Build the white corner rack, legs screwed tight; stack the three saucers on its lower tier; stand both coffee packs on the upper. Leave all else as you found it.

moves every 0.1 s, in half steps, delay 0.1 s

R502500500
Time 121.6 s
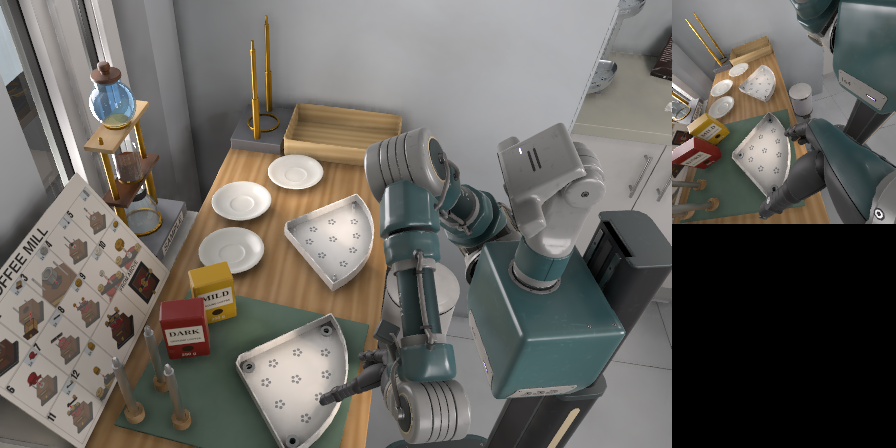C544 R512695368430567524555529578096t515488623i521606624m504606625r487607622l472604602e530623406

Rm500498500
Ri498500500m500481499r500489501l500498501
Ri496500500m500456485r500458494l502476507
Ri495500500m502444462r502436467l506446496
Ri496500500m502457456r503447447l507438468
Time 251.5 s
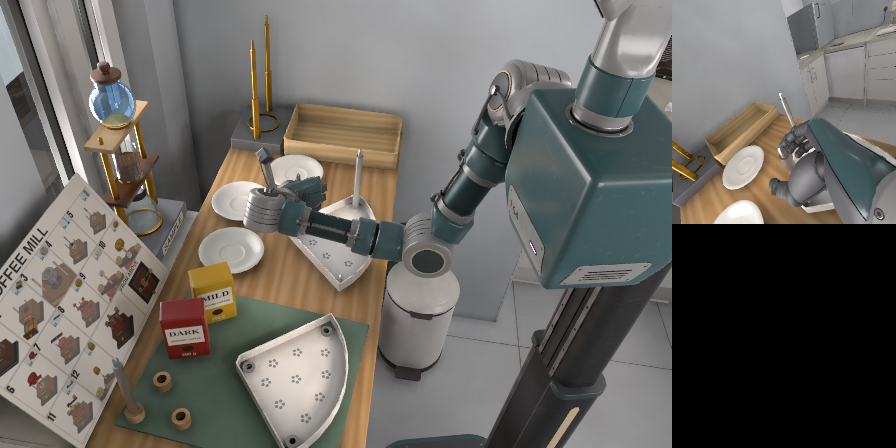C544 R487710501477554581596500527045t514517624i521577626m505578625r487578622l472577609e553694439

Ri500499500r500499500
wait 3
R503494497
R503486495
R504476491500498500500
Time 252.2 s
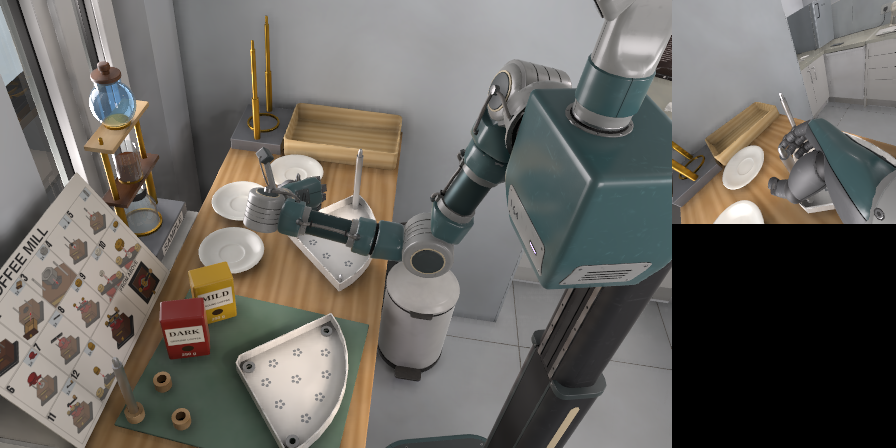C544 R488710501477554581596500527043t515518624i521576626m504576625r487577621l472578609e553694439

R505464487500490500500
R508452484500480500500
R511444482500470500500
R512442485500464500500
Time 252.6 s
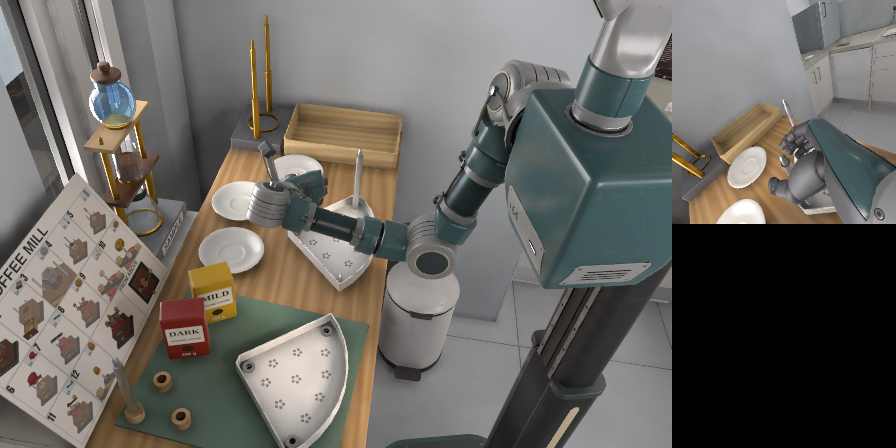C544 R488703499472555579594500534043t515518624i521576626m504576625r487577621l472578609e556695439

R511454488502470500500
R506476493
hold
hold
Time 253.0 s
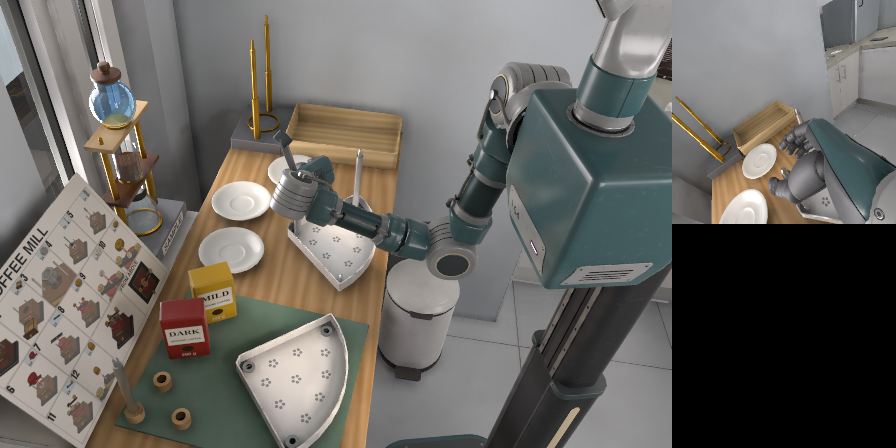C544 R489694496457555572586500551043t515518624i521576626m504576625r487577621l472578609e564697441

hold
hold
hold
R505500497
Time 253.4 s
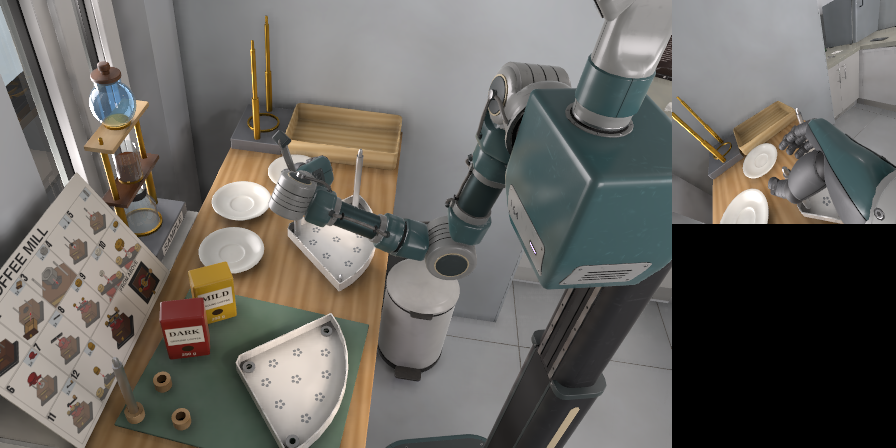C544 R489695496458554572586500551043t515518624i521576626m504576625r487577621l472578609e564697441

hold
hold
R502498499500498500500t500501500i500499500m500499500
R504502509500486502500r500496500l500497500
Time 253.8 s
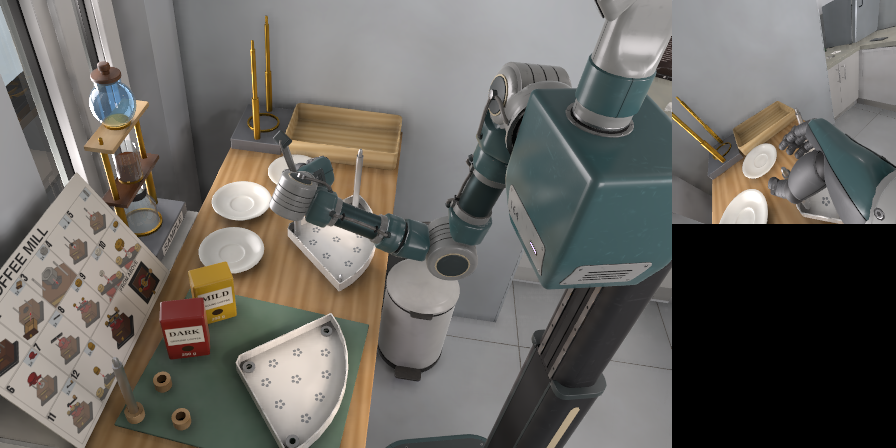C544 R489695496457554572586500551043t515518624i521576626m504576625r487577621l472578609e564697441

R503510521500472502500t501510498i500494499m500497499e549506535
R506522526500468500500t500502500i500497500m500498500r500499500l500498500
R505532522500470500500t500507499i500495499m500498500r500499500l501499500
R503540513500482500500t501515497i500492498m500495499
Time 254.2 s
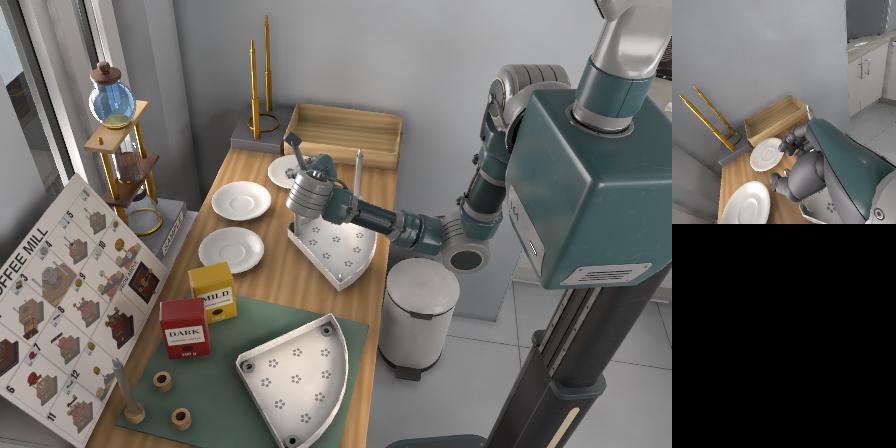C544 R489699500444555562575500567035t515523624i521571625m504574625r487574621l472576609e575698447

R501542504t500498500i500501500m500499500
R500542498
R501540496t499489502
R503524497
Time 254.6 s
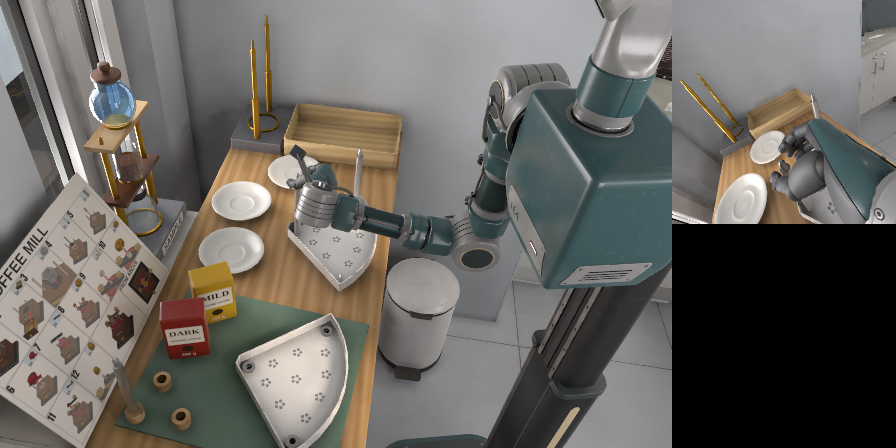C544 R488708501442555561573500569035t515522624i521572625m504572625r488573621l473575609e578698447

Rt500499500
hold
R502498499
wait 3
R500498498
hold
hold
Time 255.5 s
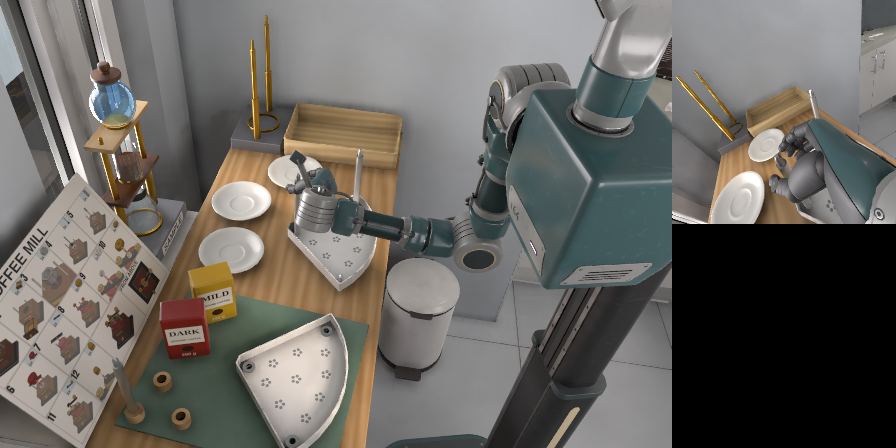C544 R489709501442555561572500569036t515521624i521572625m504573625r488573621l473575609e578698447

hold
R500498492t500504500i500496500m500496500r500495500l500496500
R498498485
R498498485i500495500m500495500l500496500e498498501
Rt500503500i500495500m500495500r500496500l500495500
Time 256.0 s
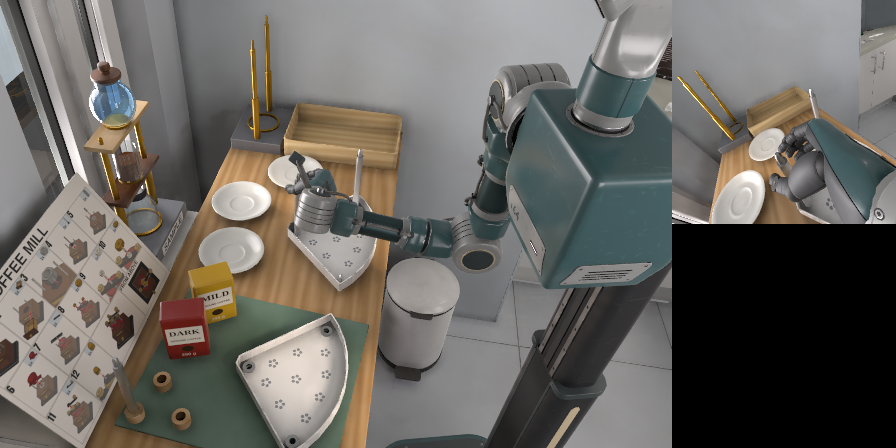C544 R488709500442555561572500569031t515524624i521570625m504570625r487570621l473572609e578698446

Rt500503500i500496500m500496500r500496500
Ri500495500m500495500r500496500l500495500
Rt500503500i500495500m500495500r500496500l500495500
Rt499503500i500495500r500496500l500495500
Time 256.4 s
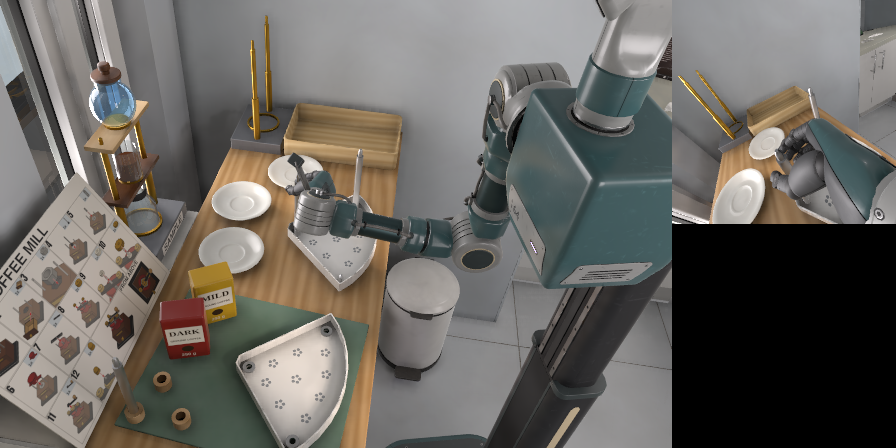C544 R488709499442555561572500569023t516527624i521564625m504565625r488565621l473567609e578698446

Rt499503500i500495500m500495500r500496500l500495500
Rt500503500i500495500m500495500r500496500l500495500
Rt500504500i500495500m500495500r500496500l500495500
Ri500495500m500495500r500495500l500494500
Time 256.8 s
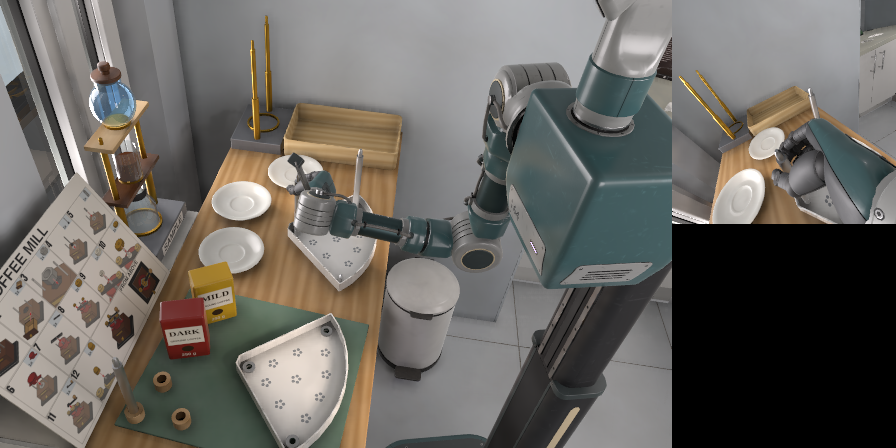C544 R488709499442555561572500569012t515530624i521558625m504558625r488560621l472560609e578698446

Rt500504500i500495500m500500499r500495500l500494500
Rt500504501i500495500m500501500r500495500l500495500
Rt501511496i500494497m500496498r500494500l500496500
Rt502523491i499489495m500491497r501497499
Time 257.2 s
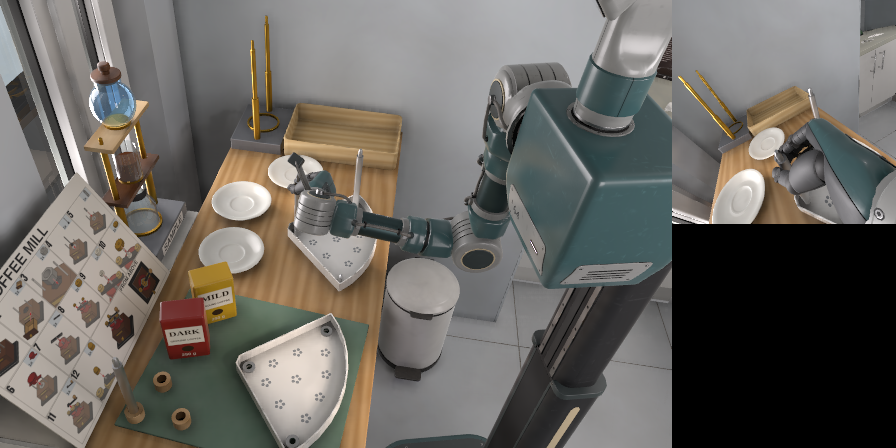C544 R488709499442555561572500569007t515533625i521552626m504558625r487555622l472554610e578698446

R503502497t503524489i499489494r501495498
R505504495500502500500t503527488i499490495m501491496r501493497
R510504494500504502500t503529486i499489494m501490495r501493497
R510506494500508502500t503532484i499488494m501489495
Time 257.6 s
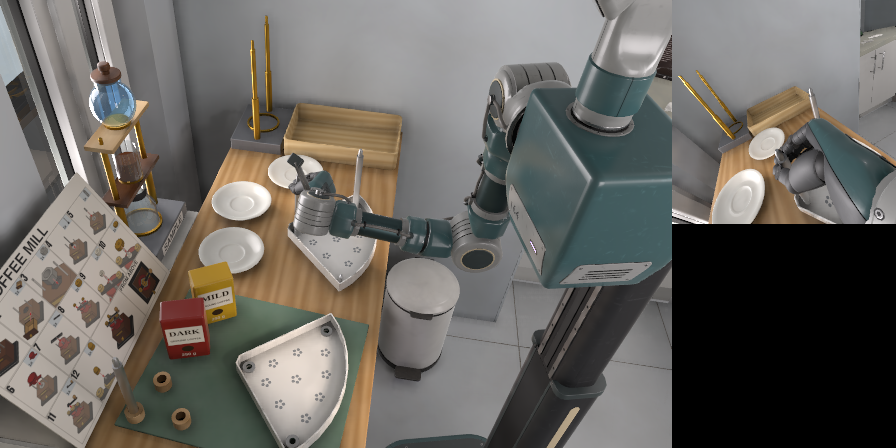C544 R488709499443555561573499568001t516536623i521549624m504556625r487555622l472552610e577698446

R510508492500514502500t503535481i499486493m500488494r501493497
R508510492500522500500i498487493
R506508491498526500500m501488494r501493497
R505510489498528500500t502533482
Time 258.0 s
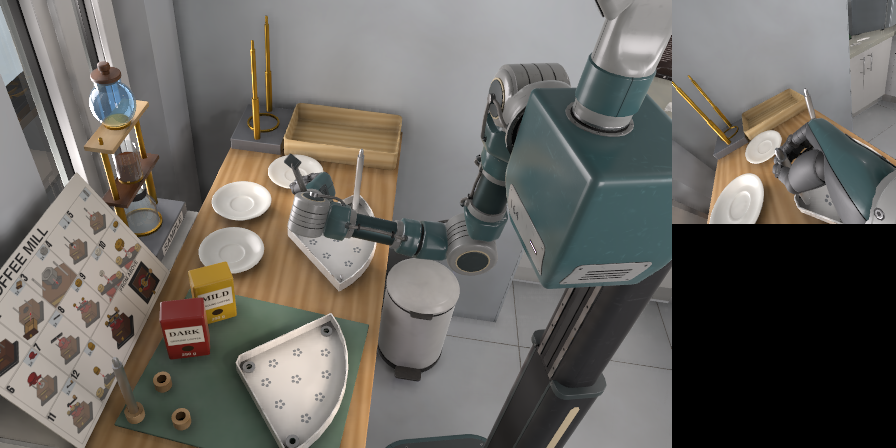C544 R488709499448554566578499562000t517537623i520549623m503556625r487555622l472552610e574698444

R504506491500528502500
R504506493500526502500
R504506491498526501500
R504506491498526501500
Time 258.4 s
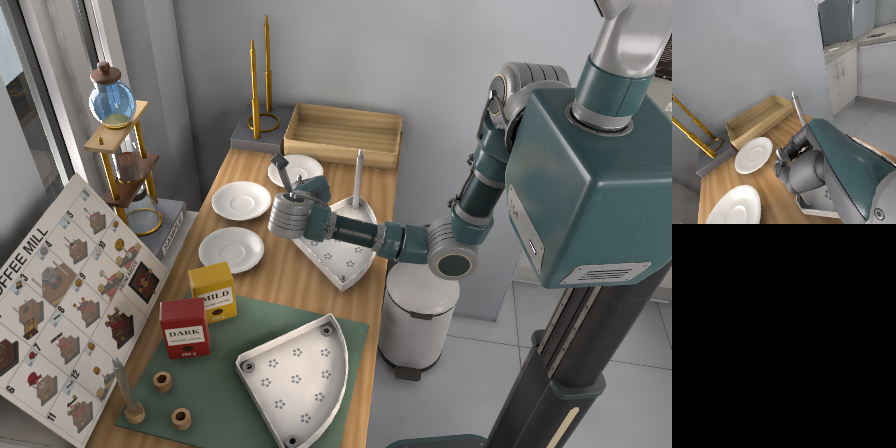C544 R488709499463554575589499545000t516538622i518549623m505554625r488556622l472552610e562697440

R502506490499528504500t502533482i501485493m500489494r501491496l500498500
R502506490499526504500
R502504490500518502500t502532483
Rt502533483i498487494m500488494r501490495
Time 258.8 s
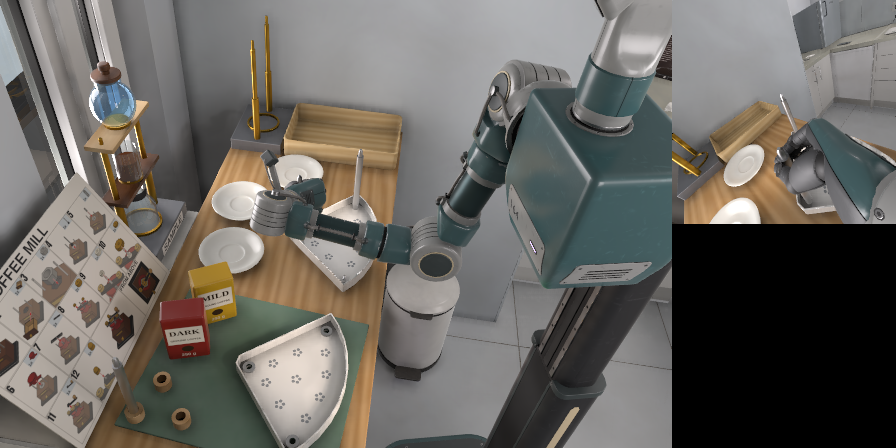C544 R489709499476554581596499529000t516539622i522548623m505554625r487558622l472550610e554695438

hold
Rm500488494
Rl500499500
R502498499500500500500
hold
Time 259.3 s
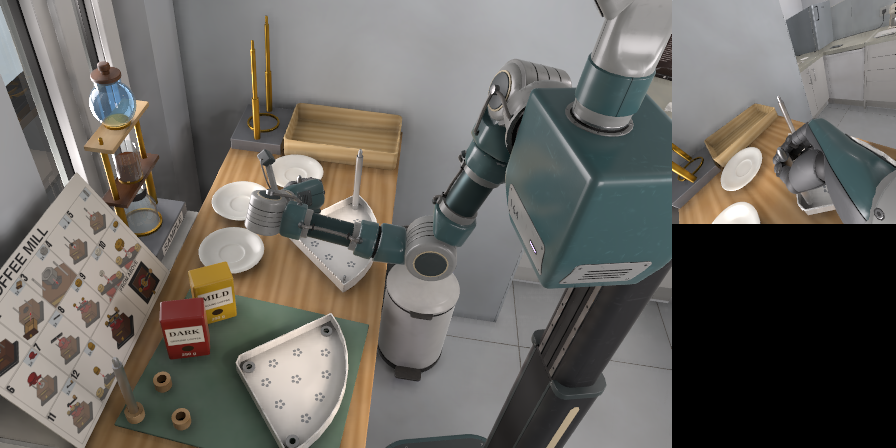C544 R489709499478554581596499527000t515539622i523548624m504553625r487557621l472549610e554695438

hold
Ri496487494m501489494
R502498499500500500500
hold
Ri496486493
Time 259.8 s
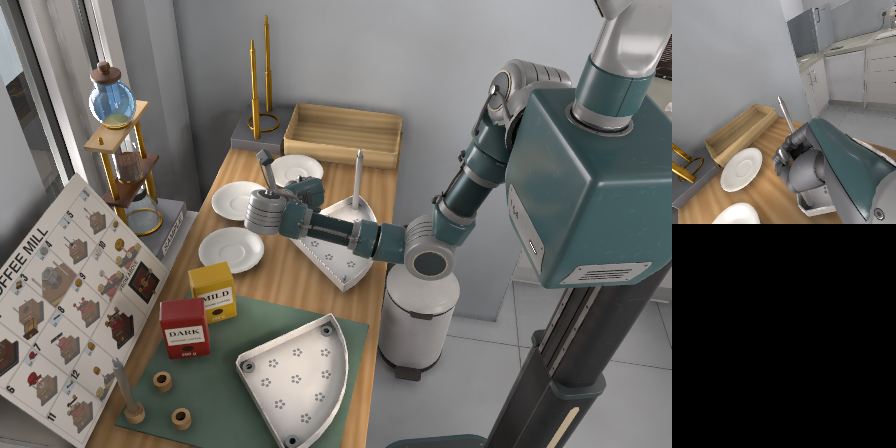C544 R489709499478554581596497527000t515541622i524547624m504551624r487557621l472549610e554694438

Ri495486493m501490495
Ri496485493
R504502493499500504500t502516493i500492497m501495498r501495498
R505506489499500506500t500499500i502500500m500501500r500499500
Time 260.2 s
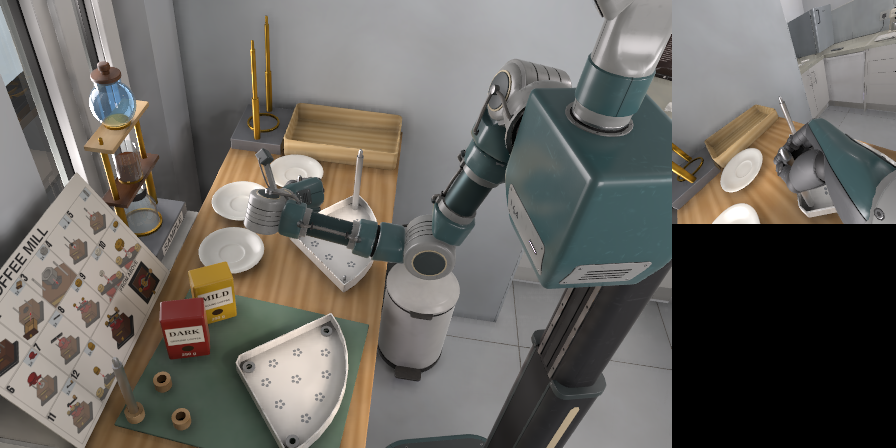C544 R489709500479554581596497527000t514541622i521548624m504550624r487557621l472549610e554694438

R505506489t500498500i502502500m500502500r500501500l500501500
R504506491t500498500m499503500r500501500l500502500
R504504493500500502500t499498499i501503499m500503499r500502500l500503500
Ri501503500m500502499r500503500l500504500
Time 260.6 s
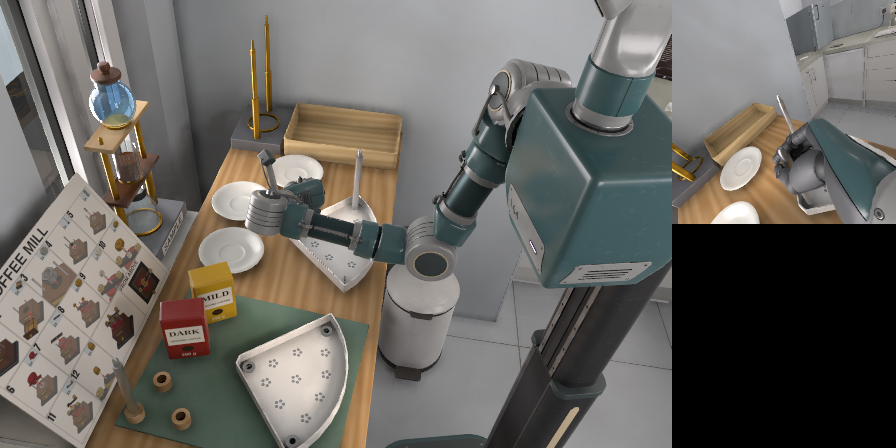C544 R489710499478554581596499527000t515537622i523550624m504553625r487559621l472550609e554695437

Rt500491501i501513501m500510500r500509500l499512500
Rt500482502i499518502m500516500r501511500l500520500
Rt501477502i499520501m500522499r501515501l500520500
Rt500486501i499515500m500515500r500512500
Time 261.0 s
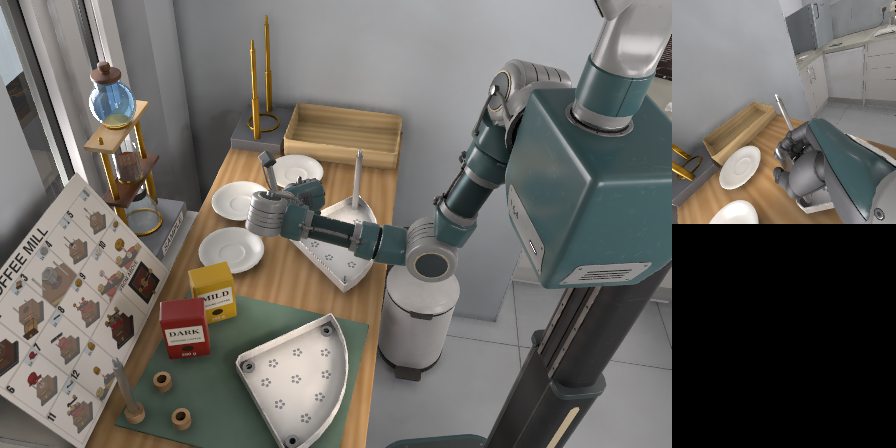C544 R489710498477555581596500527025t515525623i524564626m504566625r487569621l471565610e555695437

Rt500496501i498509500m500507501r500506500l501510500
Ri498504500
hold
hold
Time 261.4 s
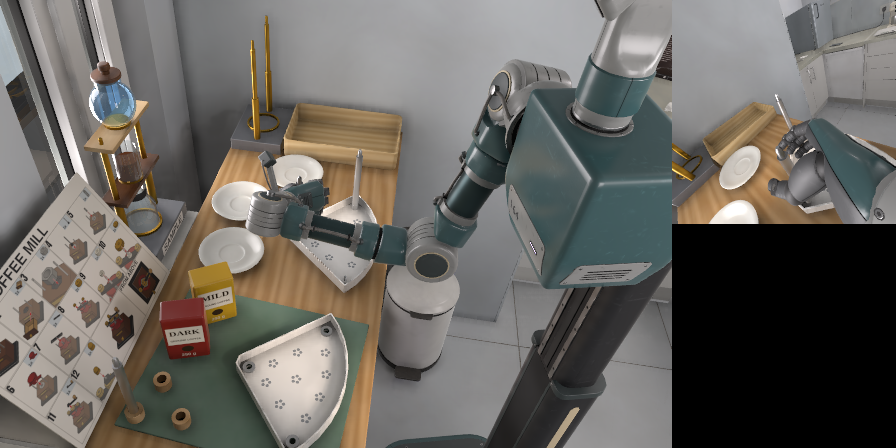C544 R489710498477555581596500527045t515516625i522576626m504577625r487577621l472577610e555695437

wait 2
R502496499
R503494497
R503488495500498500500
R504478491
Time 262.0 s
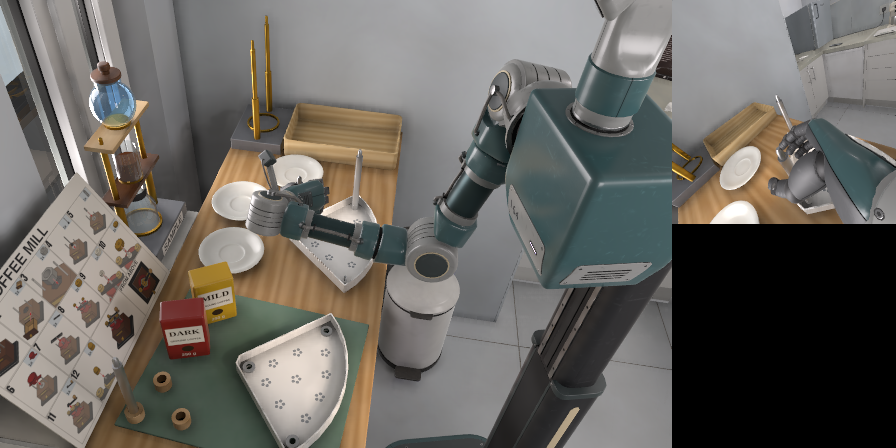C544 R489709498477555581596500527044t515517625i521576626m504577625r488577621l473579610e555695437

R507466489500490500500
R508454485500480500500
R511446482500470500500
R513440483502466500500
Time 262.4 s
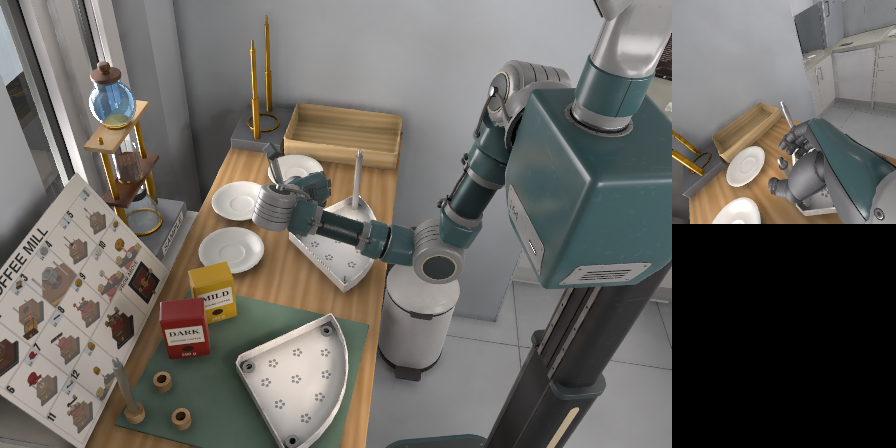C544 R490702496470555578593500536044t515517625i521576626m504577625r488577621l473579610e558696437

R510452486502470500500
R506474493
hold
hold
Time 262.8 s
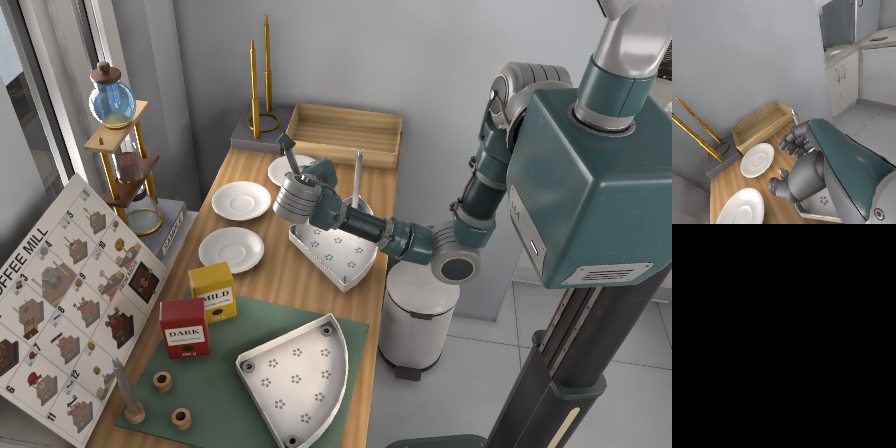C544 R491694493457555572586500551044t515517625i521576626m504577625r488577621l473579610e566697438

hold
hold
R505498497
hold
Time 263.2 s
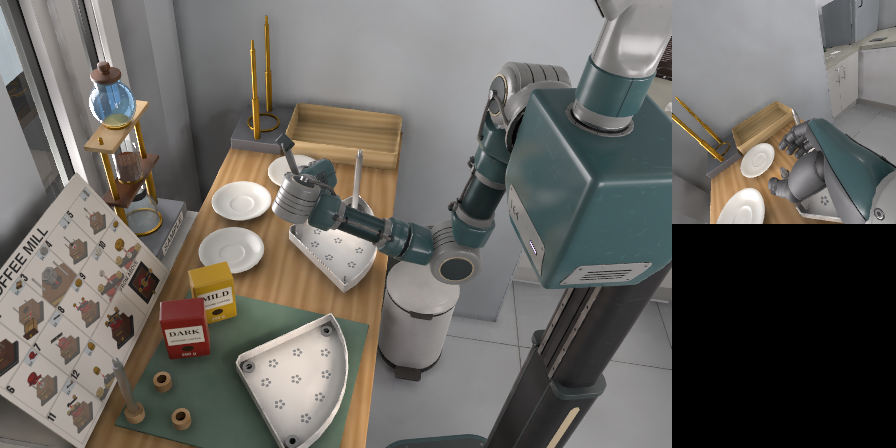C544 R491695494457554572586500551044t515517625i521576626m504577625r488577621l473579610e566697438

R503500497
hold
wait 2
R503500505500484502500t500503500i500499500r500496500l500497499e526504521
R505502514500468502500t501510498i499495499m500498499
